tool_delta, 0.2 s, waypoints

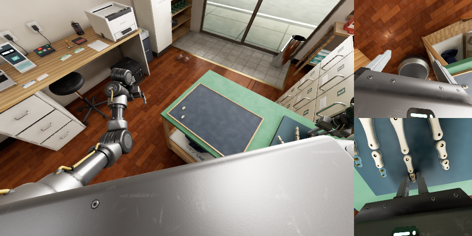R 787 633 267, 0 100 0, -76 0 65, 20. L -263 591 454, 0 100 0, 98 0 20, 110. Base. Camera 661, 0 86 51, 100 0 0

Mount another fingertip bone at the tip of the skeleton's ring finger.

R500501495500500500508 L500500500 B500500500
